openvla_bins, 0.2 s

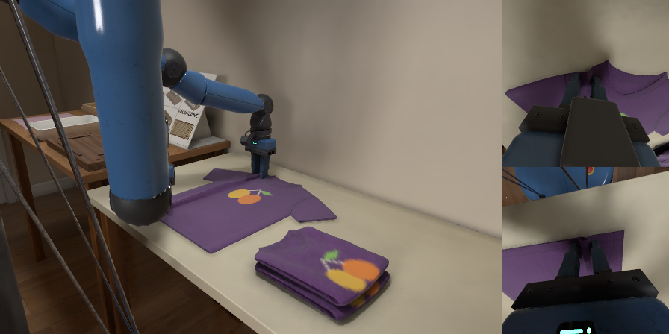R -240 107 949, -1 94 34, -71 -25 66, 26. L 30 21 1203, -1 94 34, 71 25 -66, 26. Base. Camera 1199, 1 -94 -34

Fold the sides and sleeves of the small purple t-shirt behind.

128 128 129 129 128 128 61 128 129 128 128 128 127 62 128 128 128
